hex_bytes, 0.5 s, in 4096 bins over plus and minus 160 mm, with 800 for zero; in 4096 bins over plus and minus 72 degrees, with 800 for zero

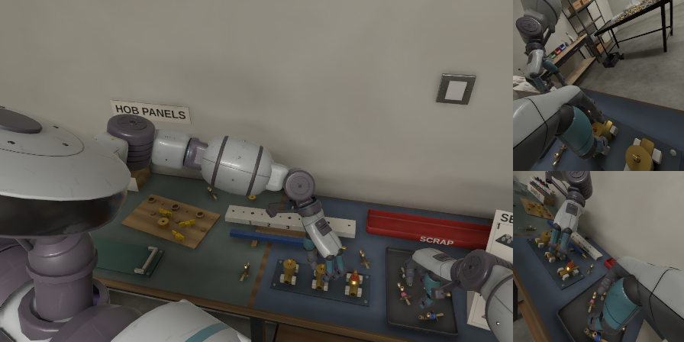R 371 856 655, -8 99 9, -19 -11 98, 28, tips 21 24 153, 22 91 155, 9 54 93. L 150 895 759, 1 100 1, -65 0 76, 26, tips 22 -36 153, 34 -81 155, 8 -84 154. Base. Camera 954, -2 59 81, 100 3 0

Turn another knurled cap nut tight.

800800800800800800C4E8008008008008008008008008007E57F48077F77F9E45E71800800800800800800800800800800800800
